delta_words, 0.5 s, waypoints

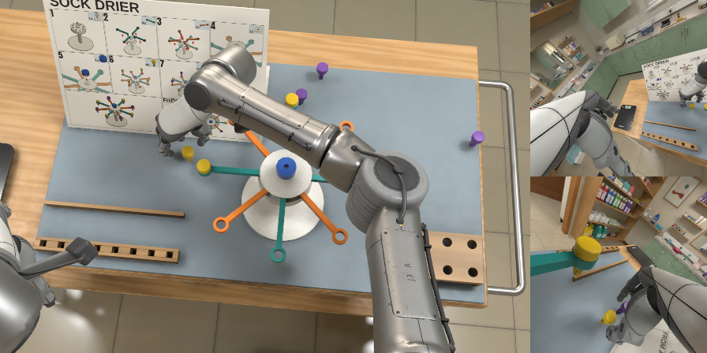R -154 1082 467, 0 100 -1, -95 0 -32, 30, tips 13 19 134, 16 83 136, 7 47 80, -11 43 71. L -281 682 157, 0 100 0, 64 0 -77, 104, tips 9 10 133, 25 -112 135, 6 -113 135, -11 -113 131. Base. Camera 1165, 0 94 35, 100 -1 0

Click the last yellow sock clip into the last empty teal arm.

R left 1 down 12 away 1 tipaway 1 close 6t501505500i500495500m500500500r500500500 L right 0 tipaway 0 B500500500
